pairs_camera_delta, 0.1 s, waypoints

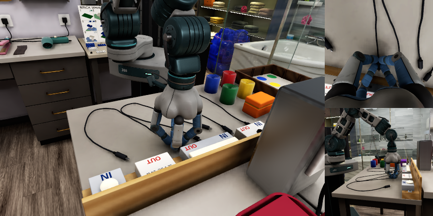R 32 83 518, -5 85 53, 100 5 1, 13, tips 0 -14 155, 12 0 154, 0 17 156, -17 0 156. Base. Camera 360, 5 -85 -53

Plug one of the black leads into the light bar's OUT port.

position x=-1 y=+0 z=+1 rotation rx=+0.3 ry=-0.8 rz=-0.3 grip=-13 thumb thumb_x=+0 thumb_y=+0 thumb_z=+0 index index_x=+0 index_y=+0 index_z=+0 middle middle_x=+0 middle_y=-5 middle_z=-3 ring ring_x=+4 ring_y=+0 ring_z=-2 | base forward=+0 left=+0 turn_left=+0.0
